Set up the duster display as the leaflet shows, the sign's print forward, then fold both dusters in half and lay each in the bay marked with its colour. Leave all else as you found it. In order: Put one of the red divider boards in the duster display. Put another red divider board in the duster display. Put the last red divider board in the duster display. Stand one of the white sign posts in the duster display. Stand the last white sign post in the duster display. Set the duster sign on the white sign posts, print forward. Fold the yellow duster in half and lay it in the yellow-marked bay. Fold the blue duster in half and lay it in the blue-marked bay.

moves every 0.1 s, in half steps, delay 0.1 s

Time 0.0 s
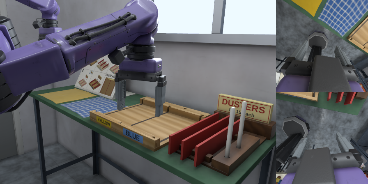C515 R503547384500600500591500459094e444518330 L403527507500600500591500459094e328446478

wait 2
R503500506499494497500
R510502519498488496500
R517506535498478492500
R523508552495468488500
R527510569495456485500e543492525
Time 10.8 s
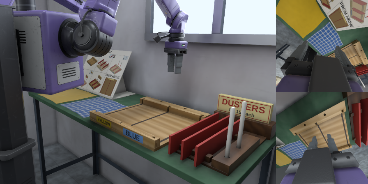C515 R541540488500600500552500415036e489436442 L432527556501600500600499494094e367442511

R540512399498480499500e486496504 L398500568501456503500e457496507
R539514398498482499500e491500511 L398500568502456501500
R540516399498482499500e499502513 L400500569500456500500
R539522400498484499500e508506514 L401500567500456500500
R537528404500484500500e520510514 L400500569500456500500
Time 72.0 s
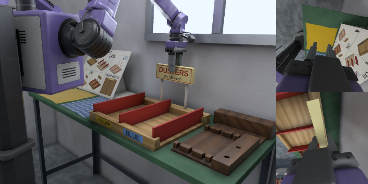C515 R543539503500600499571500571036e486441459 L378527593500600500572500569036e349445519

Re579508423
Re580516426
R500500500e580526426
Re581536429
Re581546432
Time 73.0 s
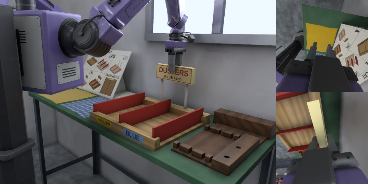C515 R542539504500600499571500571036e519455429 L378527593500600500572500569036e349445519

Re559596465
R500500500e552596474
R500494500e541586482
R503470499e522550490
R496444502e504508498 L498502499
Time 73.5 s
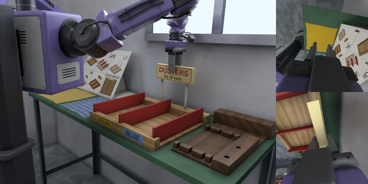C515 R542539504500600499571500571036e532474421 L378527593500600500572500569036e349445519

R467436520e488470516 L498510499
R431446539e479450536 L498518499
R401468558e474444557 L497526501
R386490568e473446567 L499530502
R379508569e470454575 L499534502
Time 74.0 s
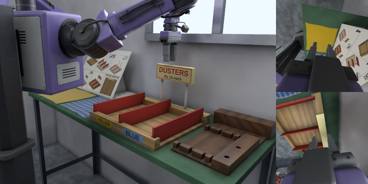C515 R534528509501600499571500571036e530470426 L378530592500600500572500569036e349446519

R378516568e467460578 L502534501
R373524563e465466581 L501536498
R373530560e456464581 L500536500
R372538553 L500536500
R374544550502502501500 L499538502
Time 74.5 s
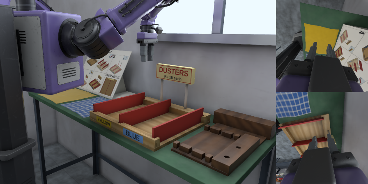C515 R508532523501600499571500571036e523461443 L378537593500600500572500569036e349447522

R373546547 L500538500
R373548547 L500536500
R373550547e443500587 L501536498
R374548545e441508586 L500538500
R373548544 L500538500
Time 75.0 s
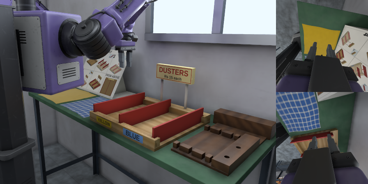C515 R482541533501600499571500570036e510457461 L378545593500600500572500569036e350450524

R373546544 L500538500
R373546544 L500536500
R371544543 L500536500
R371544543e415532571 L500536500
R371544543e414540565 L500536500
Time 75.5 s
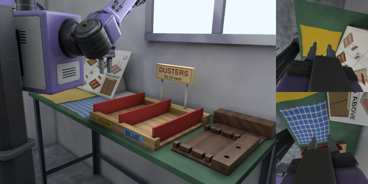C515 R455551543501600499571500570036e494460478 L378553593500600500572500569036e352452527

R371544543e413550563 L500536500
R372544541503502502500e411556557 L500536500
R373542540e411562550 L500534500
R378540538 L501532498
R400532532 L501526498
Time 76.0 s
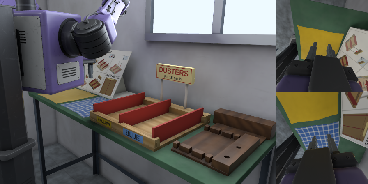C515 R428560551501600499572500569036e475471492 L378561593500600500572500569036e353455530

R426524524502500501500e441548521 L501520498
R456514516e471536513 L500512500
Re492526509
hold
L501500498
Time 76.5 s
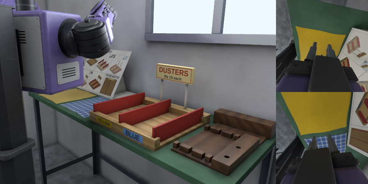C515 R412565556500600500572500569036e464480497 L378565593500600500572500569036e354457532

R500500500
hold
hold
hold
R500526500500500500506 L500526500500500500506
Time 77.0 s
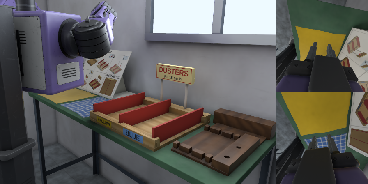C515 R413565556500600500572500569036e464481497 L378565593500600500572500569036e354457532

R499554502e500538512 L497554501500498500500
R498582503500498500500e502562517 L497582501
R499594506e505580519 L496596502
R500596504e504578514 L499596502
R500586500e496568511 L498586499
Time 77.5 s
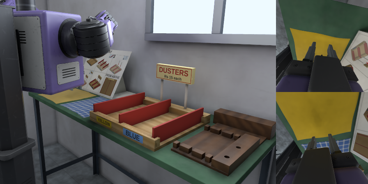C515 R412579557500600500571500570042e464489499 L377579593500600500572500570042e355463536

R500566500e497552505 L500564500
R500546500e498540503 L499544497
R500524500 L500524500
hold
hold
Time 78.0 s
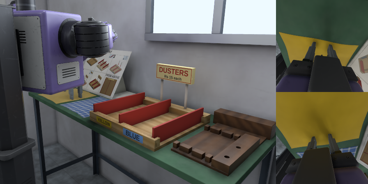C515 R412590557500600500571500570042e464501500 L377590593500600500572500570042e357472541

hold
R500506500500500500493 L500506500498500499493
hold
R502506501500500500493 L500506500498500499493
hold
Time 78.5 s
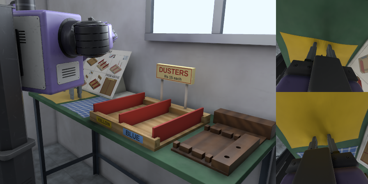C515 R412590557500600500572500570030e464501500 L377590593500600500572500570030e357472541

R502506501500500500493 L500506500500500500493
hold
R502506501500500500493 L500506500500500500493
hold
R503506502498500499493 L502506501498500499493
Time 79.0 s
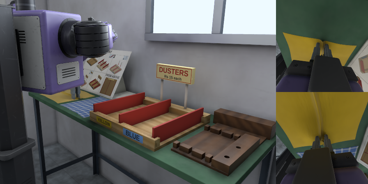C515 R412590557500600500572500570018e464501500 L377590593500600501572500570017e357472541

hold
R502506501500500500496 L502506501498500499497
hold
R502506501500500500497 L500506500500500500497
hold
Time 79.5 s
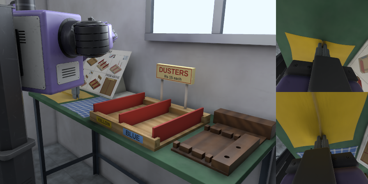C515 R412590557500600500572500570002e464501500 L377590593500600500572500570003e357472541

hold
hold
R502506501500500500497
R502504501 L500504500498500499504
R502484501 L500484500
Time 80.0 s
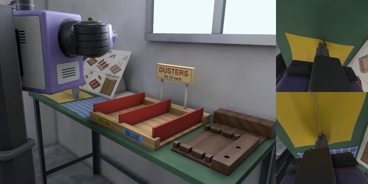C515 R412590557500600500572500570002e464501500 L377590593500600501572499570003e357472541

R502456501500500500504 L500456500
R502426501 L499426502
R502408497 L498408499e483446469
R500402496 L499402497e482446467
R499404497 L498402499e482448464
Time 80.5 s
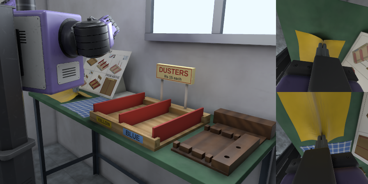C515 R412578557500600501572500570002e466494500 L377578593501600500572499570003e355465538

R500404500 L499404502499500502500e484452463
R500404500 L500404500e487454462
R503404490498504499500 L509402496499504502500e490456462
R510406478498510499500 L522402490500510500500e494458462
R523422453498522499500 L551420479500522500500e507466467
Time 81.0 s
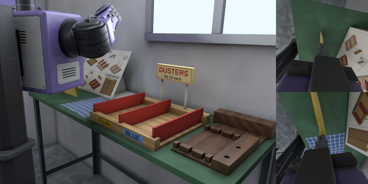C515 R412557557500600500572500569002e468483497 L378557593500600500572500569003e352455530

R536444430500534500500 L581444468500532500500e521476475
R543466414500542500500 L603466458499542502500e533484482
R548478410497546501500 L613476452500546500500e539490485
R546482409497546501500 L616480447500548500500e540492486
R543484409497548501500 L615482444500548500500e542496487
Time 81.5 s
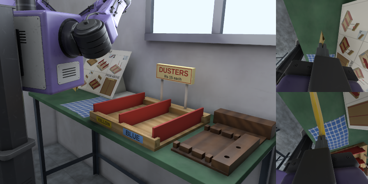C515 R419547543500600501586499551002e478467489 L394547586500600500586500551003e356450524

R541484413498548499500 L616482443500548500500e543498490
R540484415498548499500e539448441 L617482441500546500500
R540484419498548499500 L618482439501546498500
R541482422497548501500 L620484436499546497500
R539482425497548501500 L620484433498548499500
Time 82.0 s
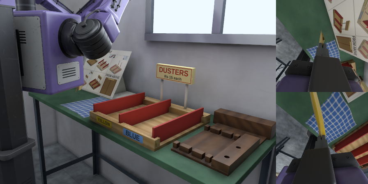C515 R429543524500600501599500515002e488455477 L421543573500600500599500515003e366449522

R537482429498548499500 L619482430500548500500
R536484433498546499500e522464434 L617482429500546500500
R536484438500544500500e523470437 L612484431501544498500
R532486449500538500500 L593486439498538499500
R523490460500530500500 L574490453498530499500
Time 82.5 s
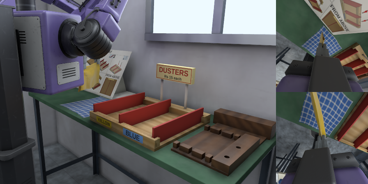C515 R437540509500600501598500481002e493446462 L446539558500600500598500481003e379451519

R514494476498518499500 L545494470498518499500
L521498487
L506498497501502498500
hold
hold
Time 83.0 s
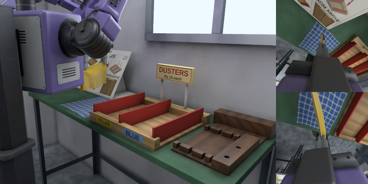C515 R439539505500600500596500471002e494443456 L454538553500600499596500471003e384453517

hold
hold
B500500496
L499500502 B500500486
B500500471
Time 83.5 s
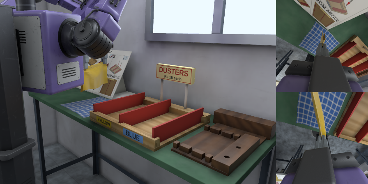C515 R439539505500600500596500471002e494443456 L454538553500600500596500471003e384453517

R502500497 L503500499 B500500455
B500500442
B500500433
R502500497 L504498498 B500500428
B500500426
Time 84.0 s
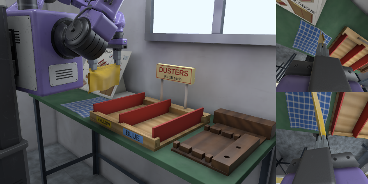C515 R452539496500600500588500453002e496443440 L476538541500600500588500453003e398453519

B500500427
L500500500 B500500432
B500500441
B500500453
L498500503 B500500467
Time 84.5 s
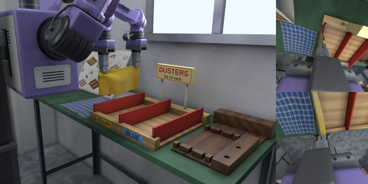C515 R466539482500600500574500433002e495443416 L499538519500600500574500433003e419453517

R496500502 B500500483
L497500505
hold
hold
hold
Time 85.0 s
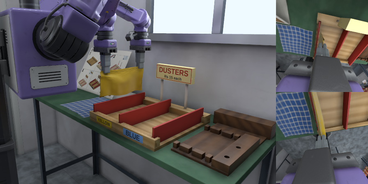C515 R467539480500600500571500430002e493443411 L502538515500600500571500430003e424453516

hold
hold
R500500500
R500502500 L500502500
R500522500 L500522500
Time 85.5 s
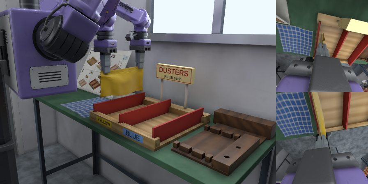C515 R467539480500600500571500430002e493443411 L502538515500600500571500430003e424453516

R500548500 L503548499
R502570501 L503572499
R503580502e508518546 L504582500
R505582499e510522547 L507584500
R508582493 L509582496
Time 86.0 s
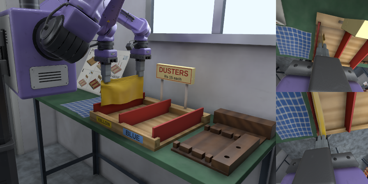C515 R468550480500600500571500430002e493445417 L503550515500600500571500430003e428456516

R515572486 L515572486
R523562476 L523560476
R529552470 L530550469e534544494
R533548466 L532546468e532550500
R533546466 L533546466e529554505
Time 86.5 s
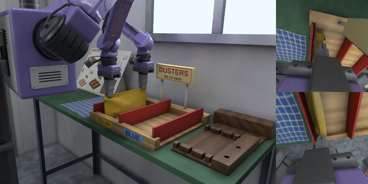C515 R472564476500600500571500430002e495449423 L507564511500600500571500430003e435465515

R533546466 L533546466e529556503
R532546468 L533546466e529560503
R533546466 L533544466e528562500
R533544466 L532544468e524562498
R532544465 L532544468e526564492
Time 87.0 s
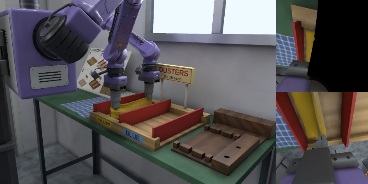C515 R478573470500600500571500430002e499451423 L513573505499600500571500430003e441477516

R531544467 L532546468e522568490
R532544468 L532546468e521572487
R531542470 L531542470e518572485
R528538472 L528538472e513568485
R518526481 L520526482e509546484
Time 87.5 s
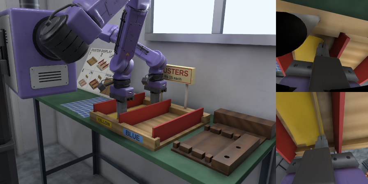C515 R486584462500600500571500430002e501455425 L521583497500600500571500430003e446492513

R509514489 L510514490e505526491
hold
hold
hold
Re509506492
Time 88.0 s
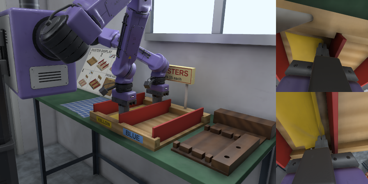C515 R487586460500600500571500430002e502456426 L523586496500600500571500430003e447498512

Re532520472
Re558540452
Re574558436
Re576572428
Re573584426
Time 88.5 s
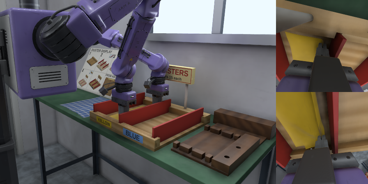C515 R487586460500600500571500430002e510461420 L523586496500600500571500430003e447498512

Re564588426
Re555594428
R500500500500502500518e545596434 L500502500500502500517
R501500498e530574448 L500500500
R503498499e513536473 L500498500
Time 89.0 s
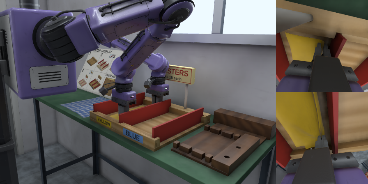C515 R487586460500600500571500430016e523479405 L523586496500600500571500429020e447498512

R502480501 L500480500e497494510
R499456502 L499456502e494478515
R499428502 L499428502e490460517
R498410499 L499408502e488446514
R486404508 L488402509e480432523
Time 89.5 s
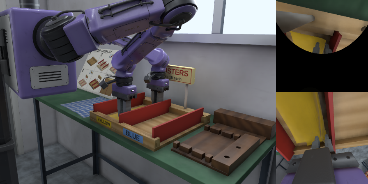C515 R488578460500600500571500429020e524481399 L523578496500600500570500429020e446495514

R468408523 L468408523e468422539
R442430545 L443432543500502500500e455420562
R418462566499502502500 L420462562e443420571
R402488577 L406486575
R395500582499504502500 L398500580499502502500
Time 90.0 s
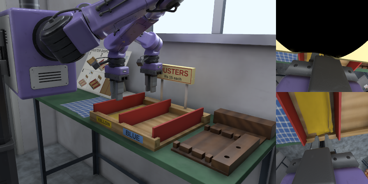C515 R478563468500600500570500429020e519470403 L513563503501600500570500428020e439479523

R393504581e449486637 L397504582
R392504583e444496629 L396506581499504502500
R392504583502502501500e437504621 L396506581
R394504584e430508612 L396506581
R394506584502502501500e425512605 L396506581
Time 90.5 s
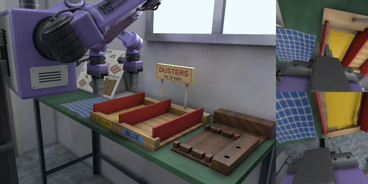C515 R456563485500600499569499428020e508467431 L492564520501600500569499427020e423468538

R394506584502502501500e421518597 L396506581502502501500
R395506582502504501500e426530589 L397506579
R398504580e426536580 L400506576501504503500
R412504569e435534564 L414506565
R431502555 L433504551
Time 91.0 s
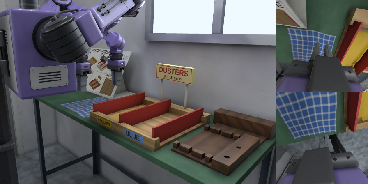C515 R434564503500600499567499426020e492471452 L471564537501600500567499426020e403464550

R457502535 L458502533
R479502520 L478502517
R493500508 L492500507
R499500502 L496502502500500500500
L499500502
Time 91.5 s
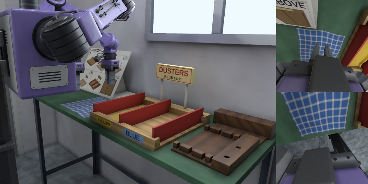C515 R426565509500600500567500426020e483474459 L463565542500600500567500426020e394465553

hold
hold
hold
hold
R500504500500500500522 L501504498500500500522
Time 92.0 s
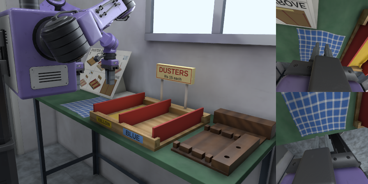C515 R426565509500600500567500426020e483474459 L463565542500600500567500426020e393465553

R500526500 L498526499e509514508
R498554499 L498554499e522526510
R498580499e497548521 L498580499e532536512
R497594501e507574525 L498594499e538542510
R498594499e516592521 L498594499e541544510
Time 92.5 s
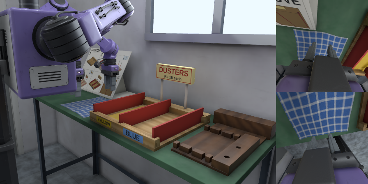C515 R426574509500600500567500426042e483478461 L463574542500600500567500426042e396468555

R498586499e519596515 L498586499e537542508
R498566499e516580509 L500566500e529534505
R501546498e511558504 L498546499e520524502
R500526500 L500524500e511514502
hold
